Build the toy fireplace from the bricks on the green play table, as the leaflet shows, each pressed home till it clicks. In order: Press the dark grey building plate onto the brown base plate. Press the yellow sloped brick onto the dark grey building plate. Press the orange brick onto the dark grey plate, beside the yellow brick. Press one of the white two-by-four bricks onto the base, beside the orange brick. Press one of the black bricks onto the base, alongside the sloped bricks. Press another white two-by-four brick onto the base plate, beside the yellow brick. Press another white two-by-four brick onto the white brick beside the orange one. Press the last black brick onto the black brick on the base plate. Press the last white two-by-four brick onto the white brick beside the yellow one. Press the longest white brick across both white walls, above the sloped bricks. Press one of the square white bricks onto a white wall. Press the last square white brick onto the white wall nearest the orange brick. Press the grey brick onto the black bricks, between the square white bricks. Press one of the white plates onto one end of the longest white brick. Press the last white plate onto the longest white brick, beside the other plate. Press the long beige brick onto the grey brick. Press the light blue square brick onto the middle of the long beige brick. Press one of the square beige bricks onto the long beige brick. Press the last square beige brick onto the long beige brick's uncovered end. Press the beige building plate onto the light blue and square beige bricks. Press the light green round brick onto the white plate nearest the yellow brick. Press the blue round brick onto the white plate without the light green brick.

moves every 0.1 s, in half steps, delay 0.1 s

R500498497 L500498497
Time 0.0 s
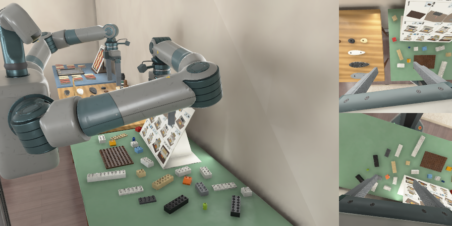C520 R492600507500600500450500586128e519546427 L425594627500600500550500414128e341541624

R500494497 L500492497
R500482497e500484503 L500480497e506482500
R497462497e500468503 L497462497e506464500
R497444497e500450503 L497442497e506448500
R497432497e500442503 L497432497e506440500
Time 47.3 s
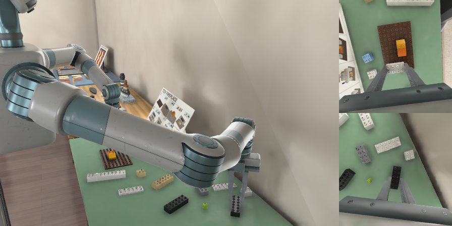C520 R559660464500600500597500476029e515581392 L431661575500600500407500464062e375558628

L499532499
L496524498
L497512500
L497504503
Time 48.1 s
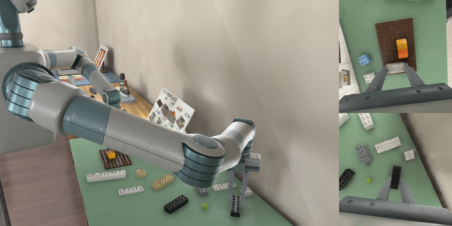C520 R559660464500600500597500476029e515581392 L431666575500600500407500464062e375561627

L501500501
L497502506
L496508504
L497516500
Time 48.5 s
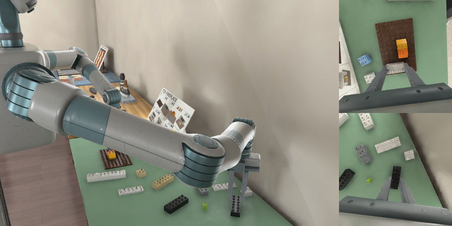C520 R559660464500600500597500476029e515581392 L431666575500600500406500465062e375561627

L496524498e513510496
L496528498
L496528498
L496524498
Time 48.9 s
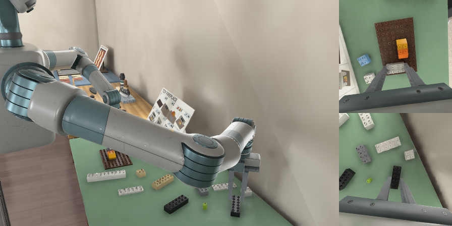C520 R558660464500600500597500476029e515581392 L431667575500600500406500465062e376561627

hold
hold
R500508503 L496512498
R500518503 L496500498
R499528501 L496498498
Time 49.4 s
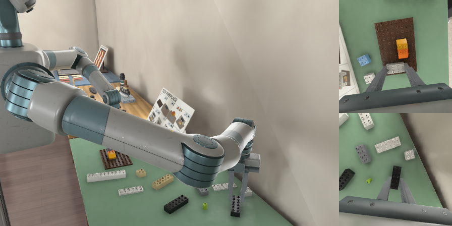C520 R559662464500600500597500476029e515582392 L431667575500600500406500465062e376561627

R497528500
R496520498
hold
R497504500
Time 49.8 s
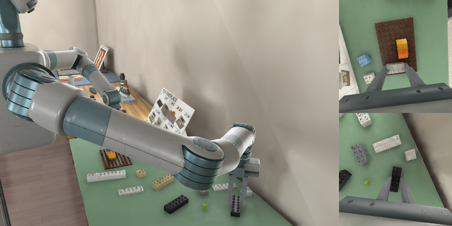C520 R559666464500600500597500476029e514583393 L431666575500600500407500465062e376561627

R499500501501500499471 L499498499500500500510
L499498499500500500507
hold
hold
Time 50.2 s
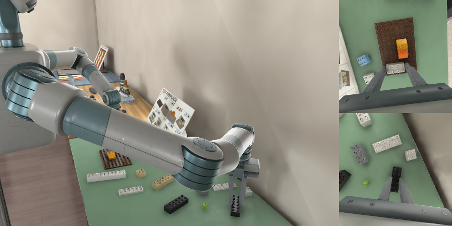C520 R559666464500600500597500476024e514583393 L431666575500600500407500465069e376561627

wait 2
R497488500 L500486500
R499476499 L500474500
R499458499 L499458499
R496446501 L496450501
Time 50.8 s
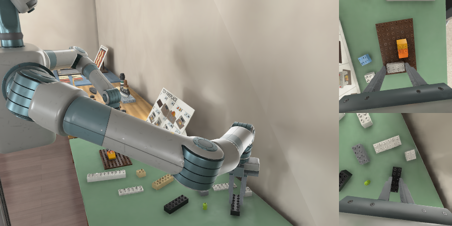C520 R559663464500600500597500476024e514582392 L431663575500600500407500464069e375559627

R480442513499498501500 L485450513
R462444529499496501500 L473454533
R432454553499490501500 L452466560
R407466573500488500500 L436480582500502500478e390478510
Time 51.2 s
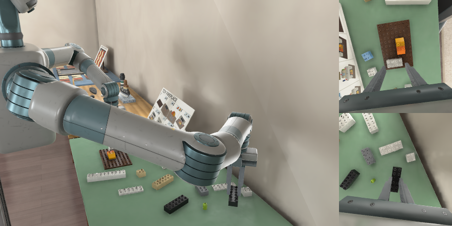C520 R554655468500600500597500478024e515579392 L428656579500600500406500465069e368555629

R391476585500484500500 L423490597e372484505
R385480590500484500500 L417496602e367488499
R383482592500482500500 L415498603e364492493
R382482593500482500500 L418502601e376494488
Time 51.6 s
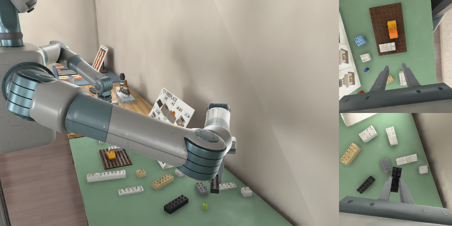C520 R537651482501600500599499486024e517580399 L416655595500600500406500465047e346552629

R382482593500482500500 L434512582e407502487
R382482593501484501500 L452522560
R383484592500484503500 L470528532501502501500
R383484592500482503500 L486526515
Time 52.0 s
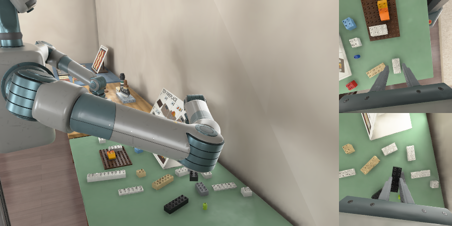C520 R518649498501600500600499496024e518583412 L407658606500600500406500466047e333553627

R383484592500482500500 L496518504
R382482590500482500500
R382484590500482500500
R381488592501482501500
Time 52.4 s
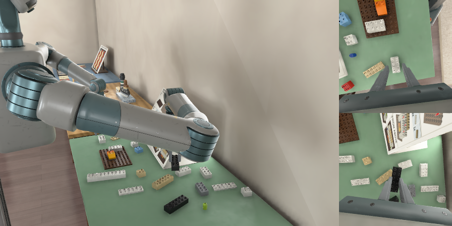C520 R500646513501600499600499505024e517584430 L406660607500600500406500466047e334554627

R382492593501484501500
R382498593501484501500
R383500592501484501500
R381502592501482501500
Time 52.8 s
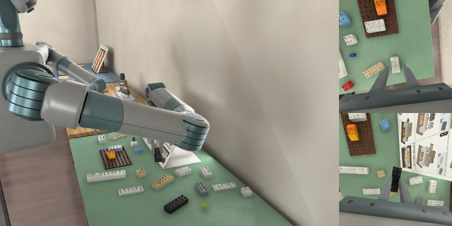C520 R482646528500600499599500515024e512586449 L406660607500600500406500466047e334554628

R382502590501482499500
R381502592501482499500
R382500593503482500500
R382500593501482501500
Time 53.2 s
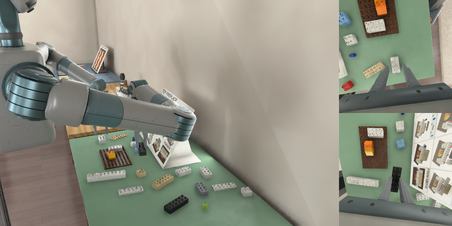C520 R463646543500600499597500524024e503588469 L406660607500600500406500466047e334554628

R383502592501482501500
R386504589503484500500
R404514573503486500500
R429526553
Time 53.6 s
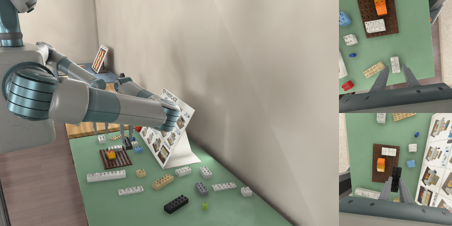C520 R446648558500600499594500533024e490587486 L406660607500600500406500466047e334554628

R459530529503494500500
R480528513
R491522502
R496518498500500500500
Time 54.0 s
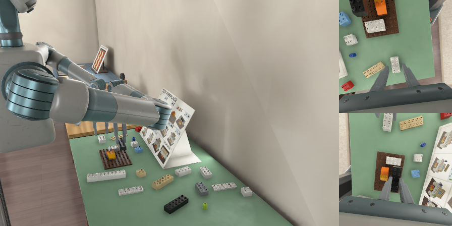C520 R440652562500600500594500535024e486590490 L407660607500600500406500466047e334554628

R499512499
R499508499
hold
hold
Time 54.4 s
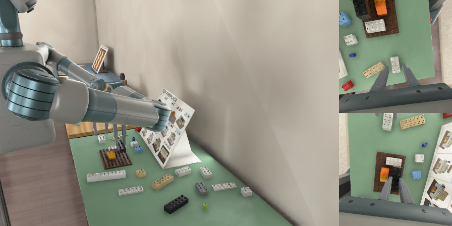C520 R440654562500600500594500535024e485590490 L406660607500600500406500466047e334554628

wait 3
R500498497
R502498496 L499496496
hold
R502498496
L500498497
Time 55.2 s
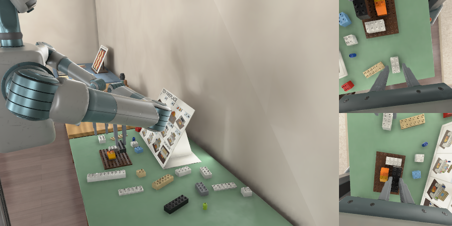C520 R441654562500600500594500535024e486590489 L406660607500600500406500466047e334554628

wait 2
R499512496
R499526493
R499540493
R499544496
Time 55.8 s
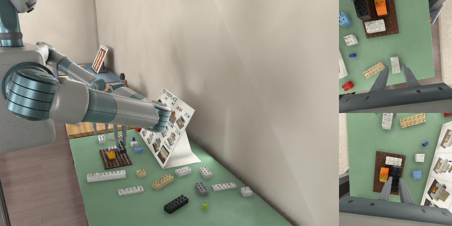C520 R441657561500600500594500535024e485592489 L406660607500600500406500466047e334554628

R497538497
R499526499
R497514503
R497504503
